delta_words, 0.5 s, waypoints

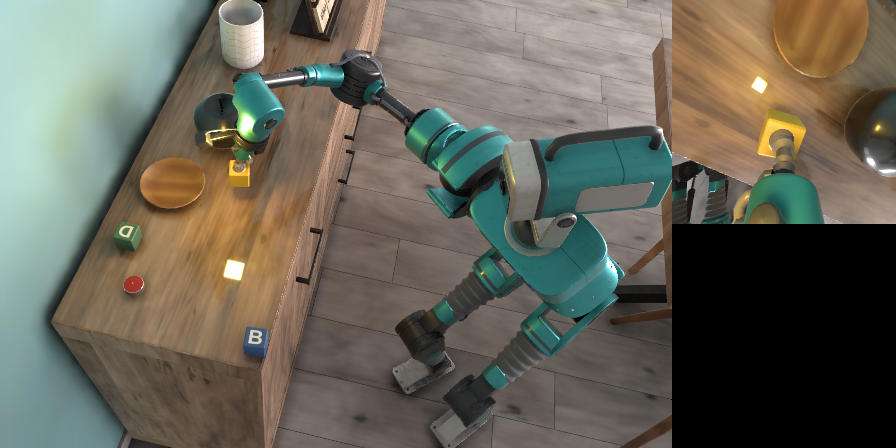R -120 982 784, -29 96 2, -57 -19 80, 0. Camera 1898, 7 83 56, 100 -8 0

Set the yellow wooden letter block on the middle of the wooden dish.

R left 121 down 1 away 8 tipleft 2
